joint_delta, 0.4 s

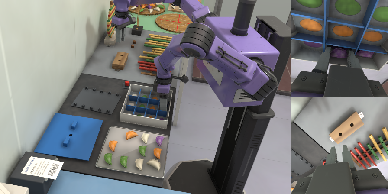R joints 153 82 31 107 61 112 -146, 440 -440 162, 0 0 -100, -77 -64 0, 18. L joints 126 -2 53 114 -39 -56 79, 304 -28 38, -11 5 -99, -38 -92 0, 46. Torso joints 683. Base. Camera 726 1117 926, -23 -79 -57, -97 22 9

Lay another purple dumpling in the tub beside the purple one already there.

R500501500500499500500500 L476488486489472517506503 B500500500
